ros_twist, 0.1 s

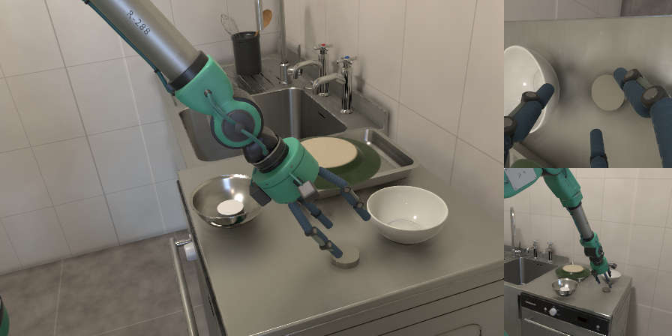R 786 -361 997, 52 -25 -82, -74 -60 -29, 82. Camera 368 -889 1519, 37 79 -49, 88 -47 -9

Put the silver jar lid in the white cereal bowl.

twist: {linear: {x: 0.003, y: -0.003, z: 0.000}, angular: {x: 0.00, y: 0.00, z: 0.00}}
gripper: {position: 0.082}
